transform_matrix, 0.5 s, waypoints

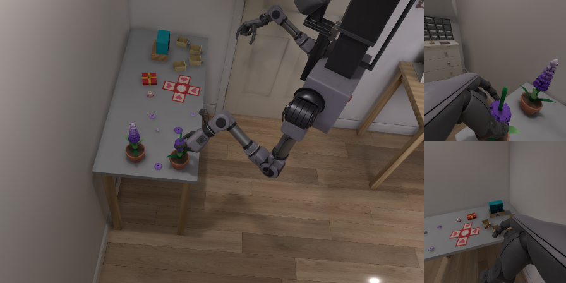R 551 -357 1003, -8 64 -77, 100 3 -8, 45, tips 15 5 124, 24 87 126, 5 44 74, -11 40 66, -27 37 59. L 447 396 945, 64 2 -77, 11 -99 7, 30, tips 16 -14 125, 23 -73 125, 5 -45 63, -12 -43 56, -28 -40 51. Base. Camera -53 1222 2296, 23 -55 -80, -84 -53 11
right matrix: 0.029 0.996 -0.082 0.551 0.771 0.030 0.636 -0.357 0.636 -0.082 -0.767 1.003; gripper: 0.045; thumb: 0.015 0.005 0.124; index: 0.024 0.087 0.126; middle: 0.005 0.044 0.074; ring: -0.011 0.040 0.066; little: -0.027 0.037 0.059
left matrix: 0.759 0.109 0.642 0.447 0.127 -0.992 0.018 0.396 0.639 0.067 -0.767 0.945; gripper: 0.030; thumb: 0.016 -0.014 0.125; index: 0.023 -0.073 0.125; middle: 0.005 -0.045 0.063; ring: -0.012 -0.043 0.056; little: -0.028 -0.040 0.051
base: 0.000 0.000 0.000

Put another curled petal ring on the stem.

right index: 0.024 0.088 0.126; middle: 0.005 0.044 0.073; little: -0.027 0.038 0.059
left matrix: 0.758 0.109 0.643 0.447 0.127 -0.992 0.018 0.396 0.640 0.068 -0.766 0.937; gripper: 0.029; thumb: 0.015 -0.014 0.125
